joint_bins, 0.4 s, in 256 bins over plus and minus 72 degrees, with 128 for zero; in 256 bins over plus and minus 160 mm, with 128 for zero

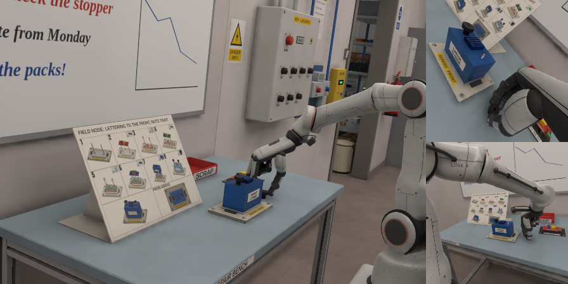R joints 27 -1 115 24 59 -93, 546 -113 31, 0 0 -100, 88 47 0, 19, tips 22 45 176, 34 87 178, 9 85 178, -14 61 79, -31 60 72. Torso joints 358. Base. Camera -67 1358 513, 48 -85 -21, -85 -51 10

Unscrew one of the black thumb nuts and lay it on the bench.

128 128 128 128 128 128 44 127 116 131 129 135 130 128 134 130 128 128 128 128 128 128 128 128 128 128
